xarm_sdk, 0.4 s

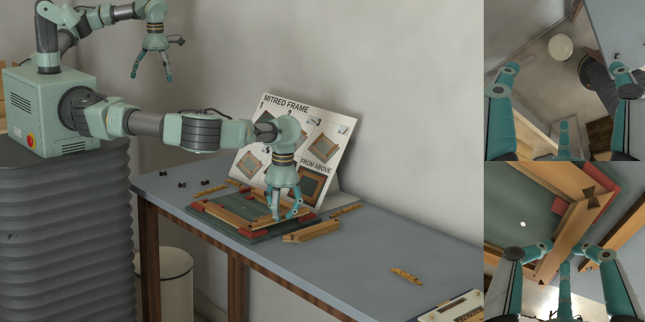R 428 -546 47, 0 1 -100, 0 -100 -1, 32, tips 0 -28 147, 16 12 146, -19 13 145. L 521 241 291, 0 0 -100, 0 -100 0, 142, tips 0 82 147, 71 -41 147, -71 -41 147. Base. Camera -767 -1906 816, 58 75 -32, 79 -61 1
right.set_servo_cartesian([427.8, -546.0, 47.1, -179.2, 0.3, 0.2])
right.set_gripper_position(191)
right.move_thumb(0.0, -28.3, 146.9)
right.move_index(16.3, 12.3, 146.1)
right.move_middle(-19.5, 12.6, 145.1)
left.set_servo_cartesian([521.1, 241.4, 291.3, -179.9, 0.1, 0.0])
left.set_gripper_position(850)
left.move_thumb(0.0, 82.0, 146.6)
left.move_index(71.1, -41.1, 146.5)
left.move_middle(-71.1, -41.0, 146.5)
base.move(0.0, 0.0, 0.0)

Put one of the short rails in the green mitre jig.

right.set_servo_cartesian([427.5, -544.1, 42.3, -179.2, 0.3, 0.1])
right.set_gripper_position(101)
right.move_thumb(0.0, -20.3, 144.3)
right.move_index(12.3, 7.3, 144.0)
right.move_middle(-17.5, 10.6, 144.1)
left.set_servo_cartesian([521.0, 241.4, 291.4, -180.0, 0.1, 0.0])
